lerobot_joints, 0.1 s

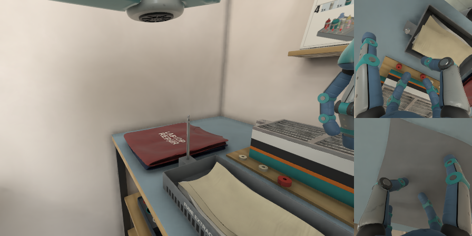R joints 48 79 -61 81 90 -72 59, 452 -536 26, 0 0 -100, 68 -73 1, 29, tips 0 -20 123, 73 0 123, 0 23 123, -73 0 123. L joints 97 25 -73 87 -83 91 -135, 428 -5 202, -1 0 -100, -80 60 1, 29, tips 0 28 123, 82 0 119, 0 -15 123, -36 0 123. Torso joints 430. Base. Head 39 15. Camera 150 59 271, 75 61 -26, 63 -78 0
{"right_j1.pos": 47.9, "right_j2.pos": 79.1, "right_j3.pos": -61.4, "right_j4.pos": 81.0, "right_j5.pos": 89.6, "right_j6.pos": -71.8, "right_j7.pos": 58.9, "right_grip.pos": 23, "right_thumb_x.pos": 0.0, "right_thumb_y.pos": -19.9, "right_thumb_z.pos": 123.2, "right_index_x.pos": 73.2, "right_index_y.pos": 0.0, "right_index_z.pos": 123.2, "right_middle_x.pos": 0.0, "right_middle_y.pos": 22.9, "right_middle_z.pos": 122.8, "right_ring_x.pos": -72.7, "right_ring_y.pos": 0.0, "right_ring_z.pos": 123.2, "left_j1.pos": 96.8, "left_j2.pos": 24.8, "left_j3.pos": -72.8, "left_j4.pos": 86.8, "left_j5.pos": -82.5, "left_j6.pos": 91.1, "left_j7.pos": -135.3, "left_grip.pos": 23, "left_thumb_x.pos": 0.0, "left_thumb_y.pos": 27.8, "left_thumb_z.pos": 123.2, "left_index_x.pos": 81.9, "left_index_y.pos": 0.0, "left_index_z.pos": 119.4, "left_middle_x.pos": 0.0, "left_middle_y.pos": -14.7, "left_middle_z.pos": 123.0, "left_ring_x.pos": -36.4, "left_ring_y.pos": 0.0, "left_ring_z.pos": 123.2, "t1.pos": 429.9, "forward.pos": 0.0, "left.pos": 0.0, "turn_left.pos": 0.0, "pan.pos": 38.9, "tilt.pos": 15.0}

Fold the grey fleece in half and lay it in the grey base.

{"right_j1.pos": 47.3, "right_j2.pos": 78.3, "right_j3.pos": -61.6, "right_j4.pos": 80.1, "right_j5.pos": 89.2, "right_j6.pos": -70.9, "right_j7.pos": 58.5, "right_grip.pos": 23, "right_thumb_x.pos": 0.0, "right_thumb_y.pos": -20.3, "right_thumb_z.pos": 123.0, "right_index_x.pos": 73.5, "right_index_y.pos": 0.0, "right_index_z.pos": 123.0, "right_middle_x.pos": 0.0, "right_middle_y.pos": 23.1, "right_middle_z.pos": 122.7, "right_ring_x.pos": -71.9, "right_ring_y.pos": 0.0, "right_ring_z.pos": 123.5, "left_j1.pos": 96.8, "left_j2.pos": 24.8, "left_j3.pos": -72.8, "left_j4.pos": 86.7, "left_j5.pos": -82.5, "left_j6.pos": 91.1, "left_j7.pos": -135.4, "left_grip.pos": 23, "left_thumb_x.pos": 0.0, "left_thumb_y.pos": 27.8, "left_thumb_z.pos": 123.1, "left_index_x.pos": 81.8, "left_index_y.pos": 0.0, "left_index_z.pos": 119.5, "left_middle_x.pos": 0.0, "left_middle_y.pos": -14.7, "left_middle_z.pos": 122.5, "left_ring_x.pos": -36.8, "left_ring_y.pos": 0.0, "left_ring_z.pos": 123.4, "t1.pos": 429.8, "forward.pos": 0.0, "left.pos": 0.0, "turn_left.pos": 0.0, "pan.pos": 38.9, "tilt.pos": 15.0}
